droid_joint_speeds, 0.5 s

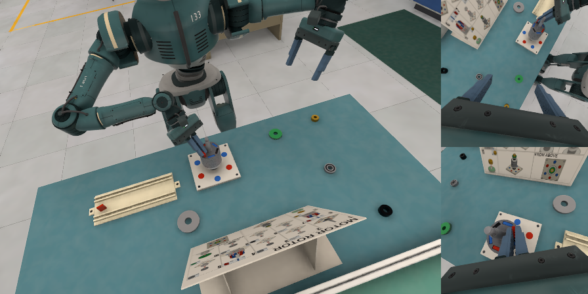R joints 66 40 -84 127 -144 70 59, 435 -48 948, 55 33 -76, 52 -86 0, 6. L joints 92 74 -64 106 -66 96 -33, 412 302 1159, 13 -40 -91, -95 -31 0, 90. Torso joints 424. Base. Camera 935 -53 1591, -61 9 -79, 28 95 -11

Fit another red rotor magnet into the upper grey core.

[0.03, 0.00, 0.02, 0.02, 0.05, 0.03, -0.01, 0.81, 0.00, 0.00, 0.00, 0.00, 0.00, 0.00, 0.00, 0.18, 0.000, 0.000, 0.000, 0.000]
